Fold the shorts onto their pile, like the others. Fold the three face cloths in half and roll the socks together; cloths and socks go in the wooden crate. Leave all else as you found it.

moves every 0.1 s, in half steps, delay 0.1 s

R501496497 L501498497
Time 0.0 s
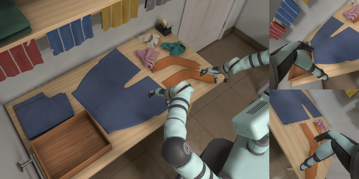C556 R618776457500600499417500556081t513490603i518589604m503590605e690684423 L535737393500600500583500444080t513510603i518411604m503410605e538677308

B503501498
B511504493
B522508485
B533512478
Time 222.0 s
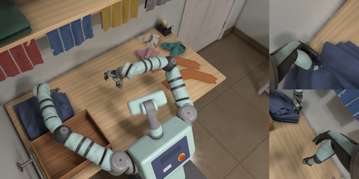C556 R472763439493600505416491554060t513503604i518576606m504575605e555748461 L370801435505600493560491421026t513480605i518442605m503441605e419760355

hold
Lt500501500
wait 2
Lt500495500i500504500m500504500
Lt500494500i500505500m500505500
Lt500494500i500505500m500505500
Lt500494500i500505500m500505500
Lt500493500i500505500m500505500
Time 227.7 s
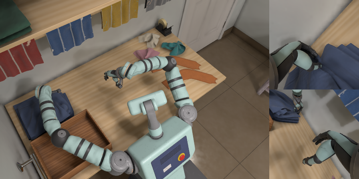C556 R472763439493600505416491554060t513503604i518576606m504575605e555748461 L369800436499600501560501420027t513481604i519443605m504439605e417760351

Li499497500
hold
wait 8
L504480495500492500500t500506500i500494500m500494500
L503462494500484500500t500510500i500490500m500491500
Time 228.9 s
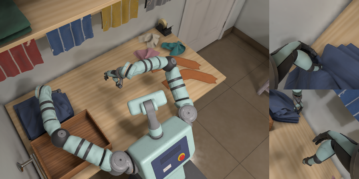C556 R472763439493600505416491554060t513503604i518576606m504575605e555748461 L369800436499600501560501420030t513482604i517439605m504439605e417760351

L504454491501480502500
L504456491502478504500e509476509
L503466489503476501500e511480508
L503478489503474501500e510484506
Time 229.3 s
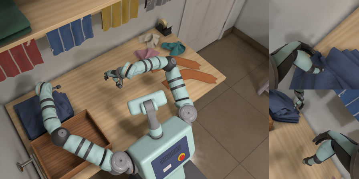C556 R472763439493600505416491554060t513503604i518576606m504575605e555748461 L369792435498600502571502430048t513491605i518430605m503430605e419755350

L502490487502470499500
L502492486504468498500
L502494483504468498500
L502494483503466496500
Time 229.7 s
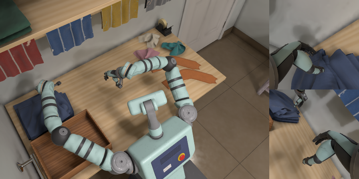C556 R472763439493600505416491554060t513503604i518576606m504575605e555748461 L369789433499600504585503448049t513492604i518430605m503430605e420751349

L502494483503464496500
L500496482504462498500
L501496484504462498500
L502496483503464496500
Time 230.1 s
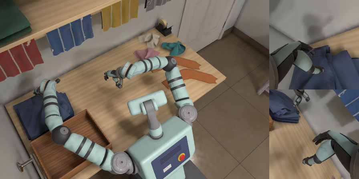C556 R472763439493600505416491554060t513503604i518576606m504575605e555748461 L369789429500600506596502473049t513492604i518430605m503430605e421748350

L501496484503464496500
L502496487504464498500
L503500489502466499500
L502504490500468500500e515500533
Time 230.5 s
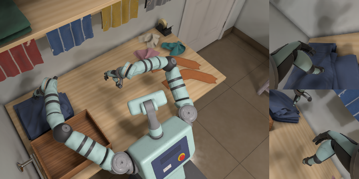C556 R472763439493600505416491554060t513503604i518576606m504575605e555748461 L368789426500600509600500501049t513492604i518430605m503430605e423747352

L503510492500468500500
L503512494501470502500
L503516494501474502500
L503518494500476500500
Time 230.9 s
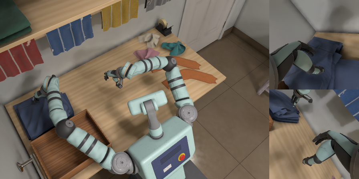C556 R472763439493600505416491554060t513503604i518576606m504575605e555748461 L368792424498600510597500526049t513492604i518430605m503430605e425747357

L503516494500478500500
L503512496500482500500
L503506496500488500500
hold
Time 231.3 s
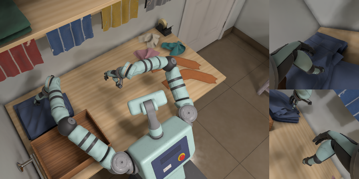C556 R472763439493600505416491554060t513503604i518576606m504575605e555748461 L368796424496599510591499541049t513492604i518430605m504430605e427749361

hold
hold
L506500499
L511508503501498497500
L513514504501496497500
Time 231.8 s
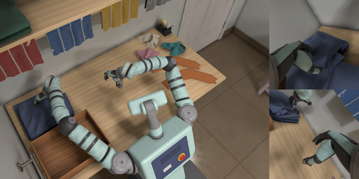C556 R472763439493600505416491554060t513503604i518576606m504575605e555748461 L368797424496599509590499543049t513492604i518430605m504430605e427749362

L516516505499494498500
L516516505498494496500
L516516505498494496500
L513510502m500500501
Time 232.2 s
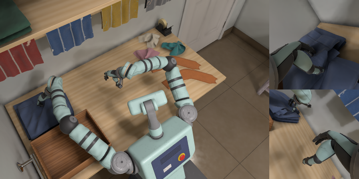C556 R472763439493600505416491554060t513503604i518576606m504575605e555748461 L371801425498600509588498547050t513492604i518429605m504429605e427751364

L507506501
L504504500501500497500m499503501
L504506500i500502500m499504501
Lm499505501
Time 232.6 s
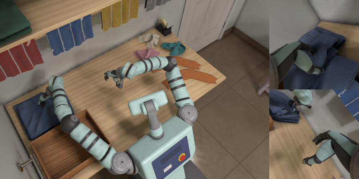C556 R472763439493600505416491554060t513503604i518576606m504575605e555748461 L372801426498600508588498548052t513492604i518428605m504426605e428751366

Li500503501m499506501
L504504500
Lm499507500
Lt500499500i500501500m499503500
Lt500493500i500503500m500502500
Lt501488499i500507499m500504500
Lt501486498i500509499
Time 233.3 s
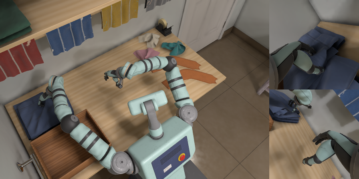C556 R472763439493600505416491554060t513503604i518576606m504575605e555748461 L372801426498600508588498548050t513490604i517429606m503427605e428751366

Lt501491499m500506500
Lt500497500m500506500
L504504500501500497500t500501501i500503500m500506500
hold
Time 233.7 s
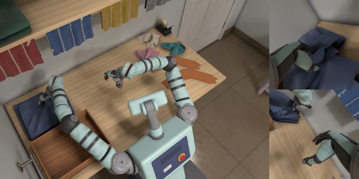C556 R472763439493600505416491554060t513503604i518576606m504575605e555748461 L372801426498600508588498548034t514479603i517434605m504429605e428751366

L504504500t499502500
Lt500496499i500505500m500507500
Lt501484496i500513498m500511499
Lt502473490i500520495m500514498
L504506500t503473488i500521493m500515497
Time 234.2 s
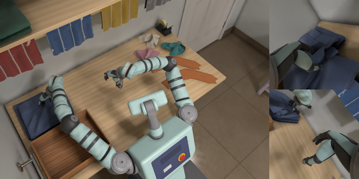C556 R472763439493600505416491554060t513503604i518576606m504575605e555748461 L372801426499600508588498548028t513476603i517438605m504433605e428751366

Lt502480490i500516494m500513497
Lt502486494
Lt502485493i499515495m500509499
Li499516495
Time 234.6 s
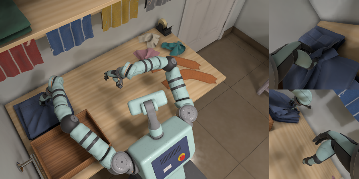C556 R472763439493600505416491554060t513503604i518576606m504575605e555748461 L372801426499600508588497548002t515461599i518448603m504444603e428752366

Lt502484492i499517494m500510498
Lt502482491i499518493m500511497
Lt502481490
L504502500i499519492m500511497
L504496500503500501500
L504488500504500503500t503480489m501511496
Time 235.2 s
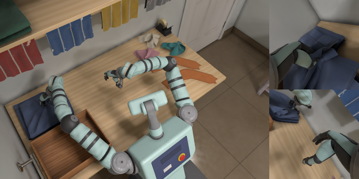C556 R472763439493600505416491554060t513503604i518576606m504575605e555748461 L372801426499600508588497548001t513461600i515448604m503446604e428752366

L504482500504498503500i502520492m501511496
L504478498505498504500
L503478501505500506500t504479488i502521491
L502482504505500506500m500511496
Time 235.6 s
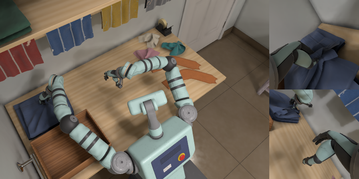C556 R472763439493600505416491554060t513503604i518576606m504575605e555748461 L372798426496599511587498549001t513462601i515449605m504448604e428749364

L500486504508500507500t503478488
L497490508511500508500
L496492509513500507500t502477487m501513494
L495492512512500505500
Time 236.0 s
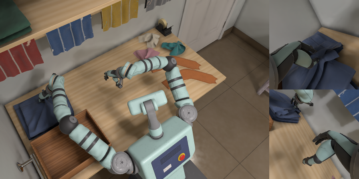C556 R472763439493600505416491554060t513503604i518576606m504575605e555747461 L371795428491598518587499549001t515463601i522450605m503447606e428748363

L495494512509500504500
L494496510507500505500
hold
hold
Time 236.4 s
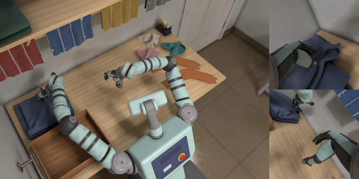C556 R472763439493600505416491554060t513503604i518576606m504575605e555748461 L369795431487596524587499549001t515463601i523450605m504447606e427748363

hold
L498492505503500501500
L493488513504500503500
L491488514505500504500
L491488514507500505500
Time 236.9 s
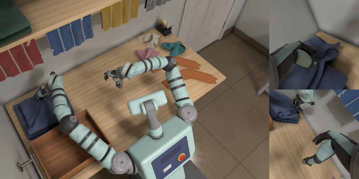C556 R472763439493600505416491554060t513503604i518576606m504575605e555748461 L368794432487596525587499549001t515463601i523450605m504447606e428749364

L490488512507500505500
L492492511507500505500
L497496506507500505500
L502500504
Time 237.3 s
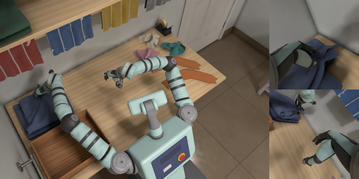C556 R472763439493600505416491554060t513503604i518576606m504575605e555747461 L365792436483594530587500549001t515463601i523450605m504447606e429751367

L502508499
L504516498497500499500
L505520497494500497500
L506518495494500497500
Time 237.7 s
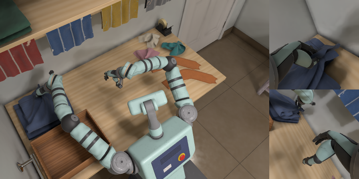C556 R472763439493600505416491554060t513503604i518576606m504575605e555748461 L365795436483594531587500549001t515463601i523450605m504447606e428752367

L505516493491500496500
L507512492491500496500
L508510494491500496500
L506508495491500496500
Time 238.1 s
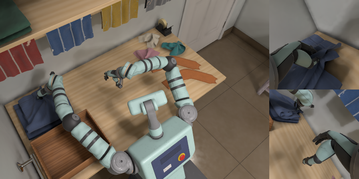C556 R472763439493600505416491554060t513503604i518576606m504575605e555748461 L366799436486596525587500549001t515463601i523450605m504447606e429755369

L506504495
L504500495
hold
hold
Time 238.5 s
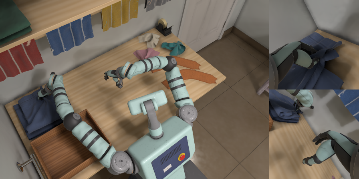C556 R472763439493600505416491554060t513503604i518576606m504575605e555748461 L366800435488597521587500549001t515463601i523450605m505447605e429756371

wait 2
Lt502477487i494519491
Lt500488494i495512495m499506497
Lt499510502i497495500m499493500
Lt499527503i499483500m499485500
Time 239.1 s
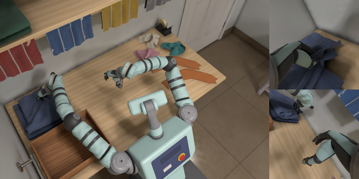C556 R472763439493600505416491554060t513503604i518576606m504575605e555748461 L366800435488597521587500549002t513463601i519449605m504447605e429756371

Lt499530503i499480500m500483500
Lm500485500
Lt500509500i500494500m500489500
Li500499500m500493500
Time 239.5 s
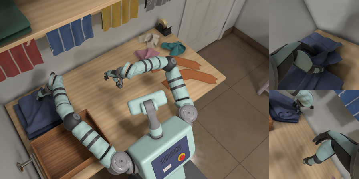C556 R472763439493600505416491554060t513503604i518576606m504575605e555748461 L366800435488597521587500549048t512491604i518430605m504430605e429756371

hold
Lm499498500
Lm499500500
Lm499502500
Lt500495500i500503500m500500501
Lt501490500i500506500m501502500
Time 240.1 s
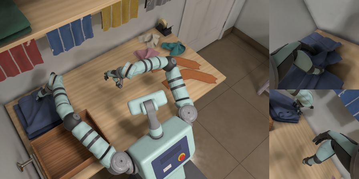C556 R472763439493600505416491554060t513503604i518576606m504575605e555748461 L366800435488597521587500549051t513491604i518430605m503426605e429756371

Lt501485499i499509500m501504500
Lt500490499m500505500
Lm500505500
Li500502500m500504500
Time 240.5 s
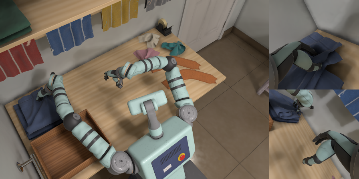C556 R472763439493600505416491554060t513503604i518576606m504575605e555748461 L366800435488597521587500549031t513479604i517439605m504430605e429756371

Lt500501501m500504500
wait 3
Lm500501500
hold
Lt500501500
L505496497m500501500
L504486495499500498500
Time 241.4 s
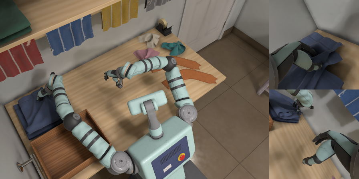C556 R472763439493600505416491554060t513503604i518576606m504575605e555748461 L366800435488597521587500549030t513479604i517440605m504434605e429756371

L504472491496502497500
L506464490495504498500t500505500i501496500m500502500
L505460488494504497500t500511500i501491500m500496500
L505464488494502497500i500491500
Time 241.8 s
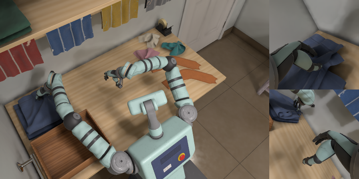C556 R472763439493600505416491554060t513503604i518576606m504575605e555748461 L366796434490598519588500547031t513481604i517439605m504435605e430755371

L504470491496502497500
L505482493497502499500m500498500
L504492495
hold
